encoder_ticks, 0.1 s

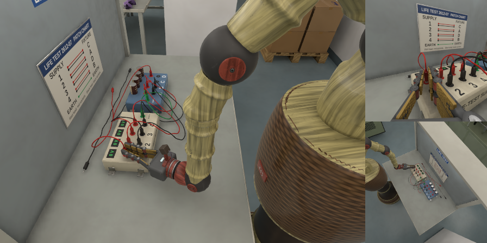R joints 6 49 84 47 -153 86 0, 606 -189 92, 83 -54 -8, -55 -84 1, 11. Torso joints 414. Base. Camera 459 359 730, -7 -73 -68, -100 9 0
2122,2607,3000,2588,303,3024,2047,11,414,0,0,2048

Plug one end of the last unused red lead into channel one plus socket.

2125,2624,2993,2581,296,3010,2048,0,414,0,0,2048
